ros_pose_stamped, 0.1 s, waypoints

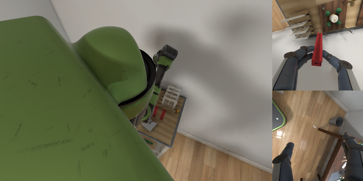R 340 -316 111, 40 -15 -90, 85 -31 43, 126, tips 0 -75 146, 12 74 147, -12 74 147. L 472 606 336, 28 8 -96, -41 91 -5, 16, tips 0 16 145, 12 -16 147, -12 -16 147. Base. Head 68 55. Camera 60 69 998, 22 54 -82, 93 -38 0
right_pose: {position: {x: 0.3397, y: -0.3161, z: 0.1106}, orientation: {x: 0.800, y: 0.559, z: 0.125, w: 0.179}}
right_gripper: {position: 0.1261}
right_thumb: {thumb_x: 0.0000, thumb_y: -0.0749, thumb_z: 0.1456}
right_index: {index_x: 0.0115, index_y: 0.0737, index_z: 0.1467}
right_middle: {middle_x: -0.0115, middle_y: 0.0737, middle_z: 0.1467}
left_pose: {position: {x: 0.4719, y: 0.6058, z: 0.3363}, orientation: {x: -0.211, y: 0.967, z: 0.008, w: 0.144}}
left_gripper: {position: 0.0156}
left_thumb: {thumb_x: 0.0000, thumb_y: 0.0164, thumb_z: 0.1448}
left_index: {index_x: 0.0115, index_y: -0.0162, index_z: 0.1467}
left_middle: {middle_x: -0.0115, middle_y: -0.0164, middle_z: 0.1466}
base: {forward: 0.0000, left: 0.0000, turn_left: 0.000}
head: {pan: 1.181, tilt: 0.952}

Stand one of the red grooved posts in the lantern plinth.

right_pose: {position: {x: 0.3398, y: -0.3166, z: 0.1107}, orientation: {x: 0.800, y: 0.559, z: 0.126, w: 0.179}}
right_index: {index_x: 0.0115, index_y: 0.0736, index_z: 0.1468}
right_middle: {middle_x: -0.0115, middle_y: 0.0736, middle_z: 0.1468}
left_pose: {position: {x: 0.4743, y: 0.6505, z: 0.3315}, orientation: {x: -0.352, y: 0.925, z: 0.032, w: 0.143}}
left_gripper: {position: 0.0008}
left_thumb: {thumb_x: 0.0000, thumb_y: 0.0054, thumb_z: 0.1410}
left_index: {index_x: 0.0115, index_y: -0.0070, index_z: 0.1435}
left_middle: {middle_x: -0.0115, middle_y: -0.0075, middle_z: 0.1436}
head: {pan: 1.176, tilt: 0.953}
